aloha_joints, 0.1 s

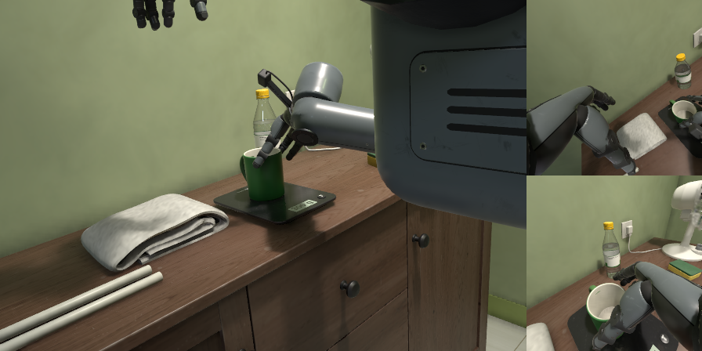R joints 13 27 -24 105 -12 -71 110, 645 -236 111, 57 31 -76, 48 -88 0, 96, tips 17 -13 122, 29 106 123, 6 107 125, -18 107 121. L joints 100 38 -64 76 -110 87 -122, 605 -52 383, 0 0 -100, -100 0 0, 96, tips 17 13 122, 29 -106 123, 6 -107 125, -18 -107 121. Torso joints 663. Camera -27 343 342, 73 -61 -30, -66 -74 -11
[1.741, 0.662, -1.111, 1.333, -1.927, 1.522, -2.123, 1.00, 0.017, 0.013, 0.122, 0.029, -0.106, 0.123, 0.006, -0.107, 0.125, -0.018, -0.107, 0.121, 0.224, 0.465, -0.427, 1.826, -0.208, -1.242, 1.926, 1.00, 0.017, -0.013, 0.122, 0.029, 0.106, 0.123, 0.006, 0.107, 0.125, -0.018, 0.107, 0.121, 0.663]

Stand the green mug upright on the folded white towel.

[1.741, 0.662, -1.110, 1.332, -1.927, 1.522, -2.123, 1.00, 0.017, 0.013, 0.122, 0.029, -0.106, 0.123, 0.006, -0.107, 0.125, -0.018, -0.107, 0.121, 0.232, 0.449, -0.439, 1.775, -0.228, -1.208, 1.943, 1.00, 0.017, -0.013, 0.122, 0.029, 0.106, 0.124, 0.006, 0.107, 0.125, -0.018, 0.107, 0.121, 0.663]
